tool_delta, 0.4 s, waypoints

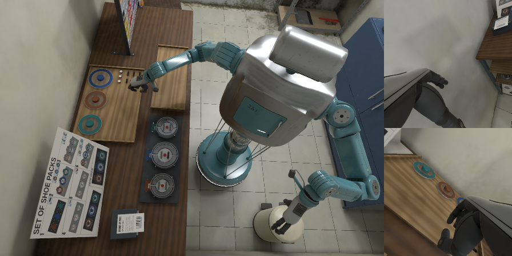R -198 1101 722, -5 100 0, -100 -5 7, 6, tips 17 32 107, 18 62 108, 6 44 74. L 429 906 66, 0 100 0, 52 0 86, 96, tips 15 12 123, 21 -106 124, 4 -106 125. Base. Camera 1176, 8 90 42, 100 -9 0

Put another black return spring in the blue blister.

R393562534493500501499t500500500i501499500m500500500 L500500500 B500500500
